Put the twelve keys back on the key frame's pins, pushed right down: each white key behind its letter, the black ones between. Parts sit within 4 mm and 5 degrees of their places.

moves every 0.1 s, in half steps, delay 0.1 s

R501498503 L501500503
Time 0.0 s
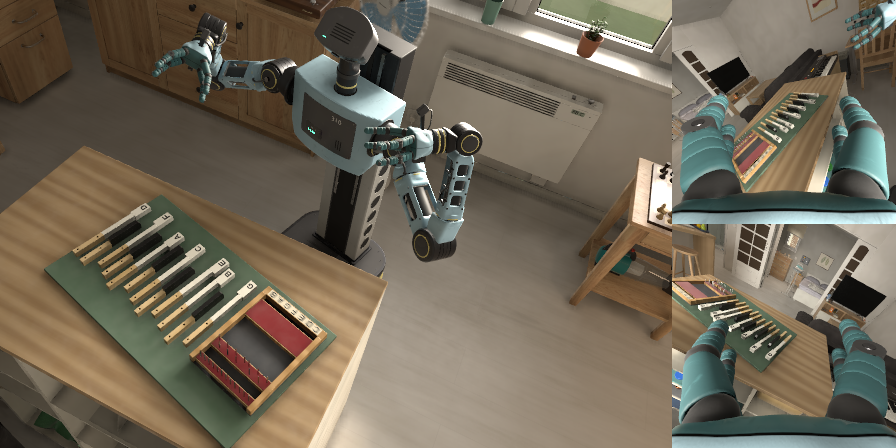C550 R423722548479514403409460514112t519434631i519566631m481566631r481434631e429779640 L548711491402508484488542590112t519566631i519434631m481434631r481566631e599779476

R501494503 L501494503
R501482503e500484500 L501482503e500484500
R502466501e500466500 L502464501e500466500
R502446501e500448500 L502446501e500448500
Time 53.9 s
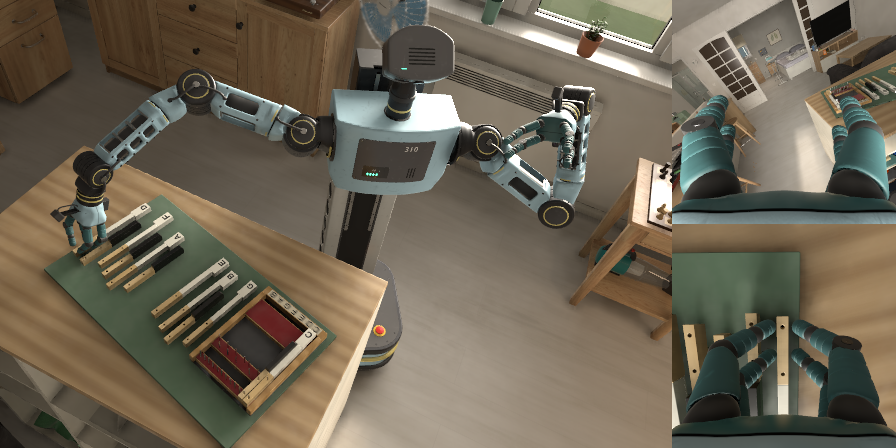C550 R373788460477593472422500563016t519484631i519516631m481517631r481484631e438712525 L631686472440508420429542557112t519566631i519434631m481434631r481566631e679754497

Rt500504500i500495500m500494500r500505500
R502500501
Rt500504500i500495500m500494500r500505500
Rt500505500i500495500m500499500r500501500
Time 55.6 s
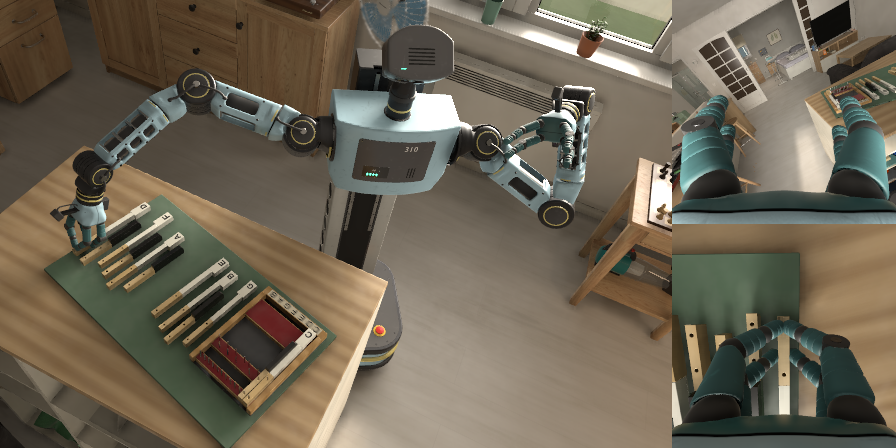C550 R373786460477593472422500563000t519493630i519506630m481511631r481488631e438712525 L631686471440508420429542557112t519566631i519434631m481434631r481566631e679754497

R519408487e508480515
R538404472
R569428448t500515492i500476485m500474485r500525486
R592458432t500517491i500474483m500471483r500528484
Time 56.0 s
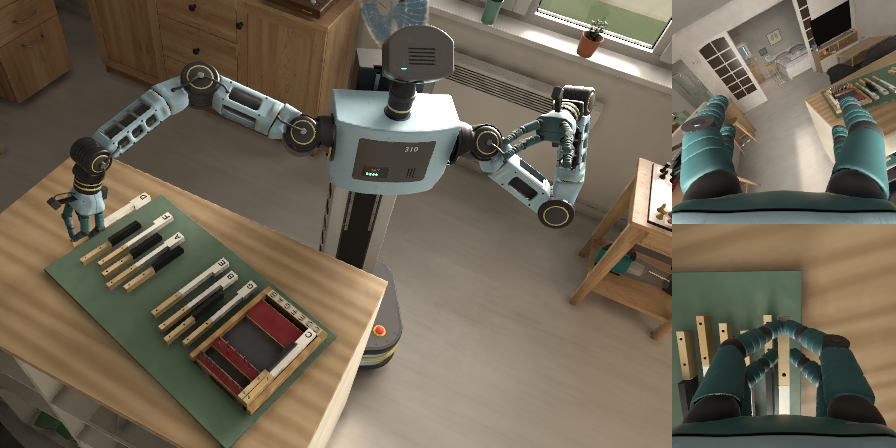C550 R376773457477593472422500563000t519493630i519506630m481511631r481488631e440709528 L631686472440508420429542557112t519566631i519434631m481434631r481566631e679754497

R609482419t500519489i500471480m500468480r500531481
R615494412t500520488i500470479m500467479r500532480
R618496411
R618498411t500518490i500472482m500470482r500529483
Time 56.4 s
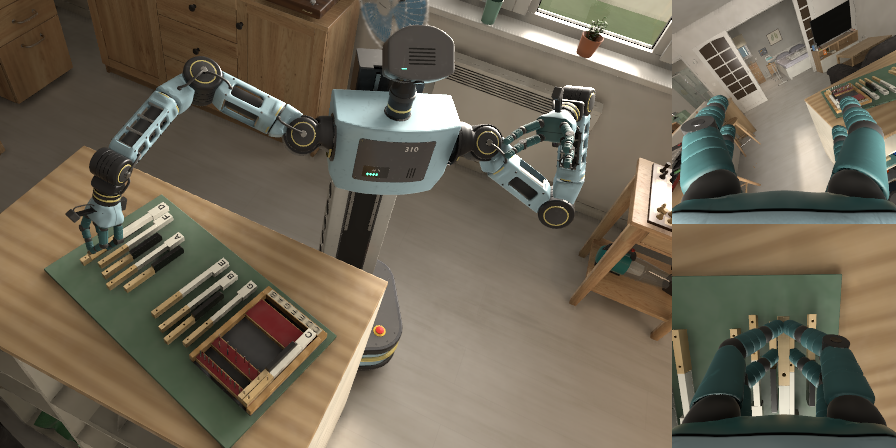C550 R392770444477593473423499563000t519493630i519506630m481511631r481488631e441705526 L632686471440508420429542557112t519566631i519434631m481434631r481566631e679754497

R617498413t500519489i500471480m500468480r500531481
R617500413t500518490i500472482m500470482r500529483
R617500413501498498500t500515492i500476485m500474485r500525486
R618500411t500514493i500478487m500475487r500524488e481550431
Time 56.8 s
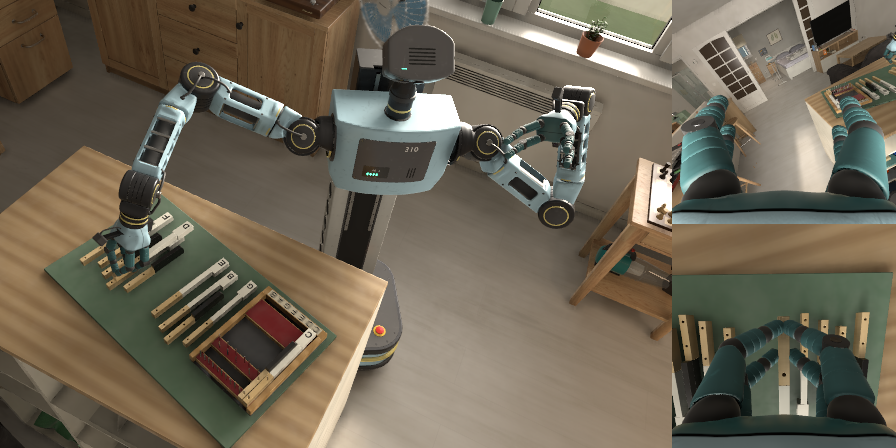C550 R411770430477593473423499563000t519493630i519506630m481511631r481488631e440705520 L632686471440508420429542557112t519566631i519434631m481434631r481566631e679754497

R618498411e481570427
R618498411
R615498412
R615498414t500516491i500475484m500472484r500527485
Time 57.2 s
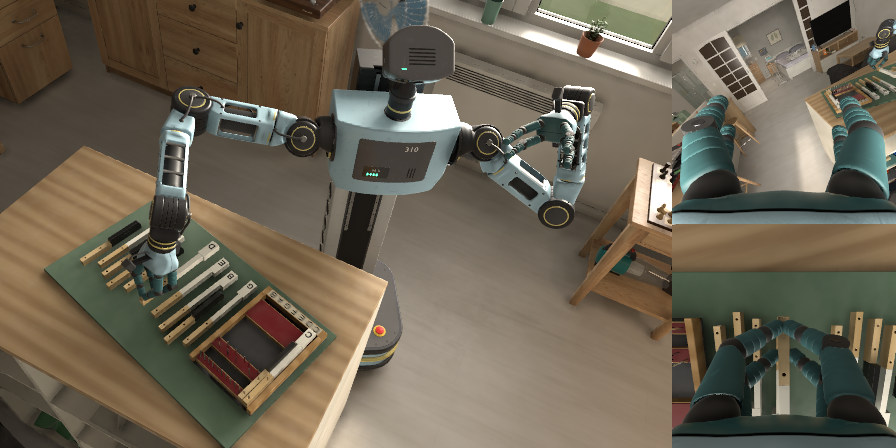C550 R429770416477594473422499563000t519493630i519506630m481511631r481488631e437714509 L632686471440508420429542557112t519566631i519434631m481434631r481566631e679754497

R613500414t500518490i500472481m500469481r500530482
R615498412t500520488i500469478m500467478r500532479
R618498411499500502500
R622496410r500532480
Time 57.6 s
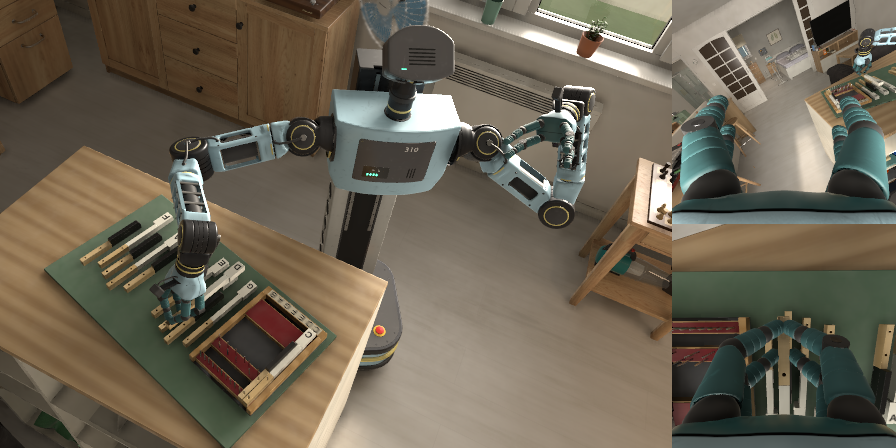C550 R446770402478594473422500563000t519494630i519506630m481511631r481488631e439736491 L631686471440508420429542557112t519566631i519434631m481434631r481566631e680754497

R622496410
R622496412
R619500413499500502500e588502398
R614502416e585484409
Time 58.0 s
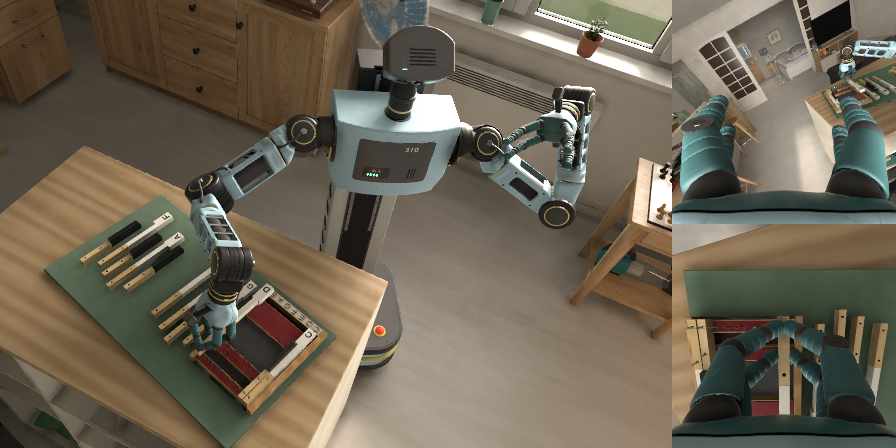C550 R465770388477594474422499563000t519494630i519506630m481511631r481488631e452746471 L632686471440508420429542557112t519566631i519434631m481434631r481566631e680754497

R601506425e580482424
R585506436
R562508454
R544508467
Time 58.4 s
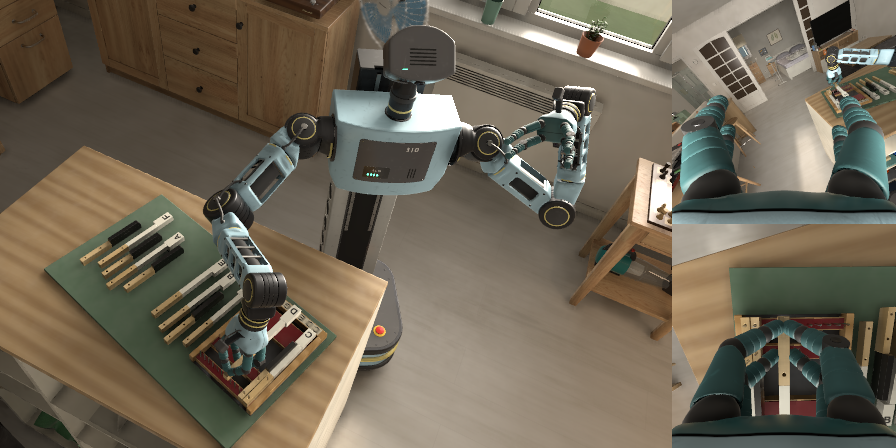C550 R481771376477594474423498563000t519494630i519506630m481511631r481488631e465745458 L632686471440508420429542557112t519566631i519434631m481434631r481566631e679754497

R524510482
R511510491t500517490i500472481m500470482r500529483
R503508499t500514493i500477486m500476487r500523488
hold
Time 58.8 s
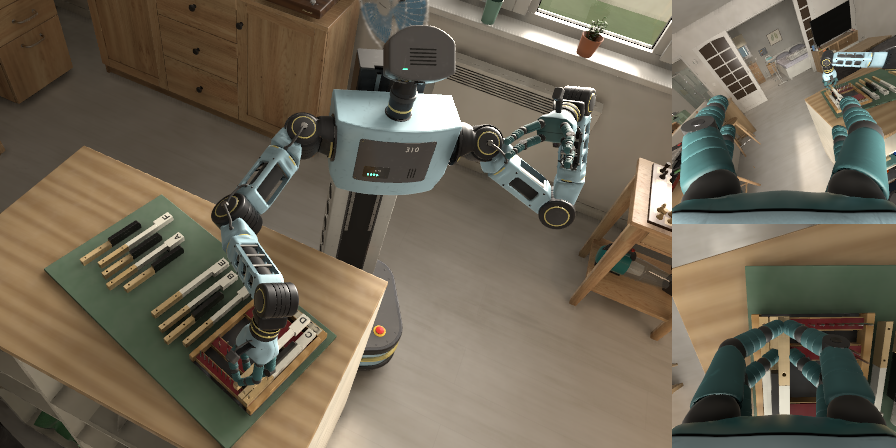C550 R485772372477594474422498563000t519493630i519506630m481511631r481488631e471744455 L632686471440508420429542557112t519566631i519434631m481434631r481566631e679754496

hold
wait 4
R497500503
hold
hold
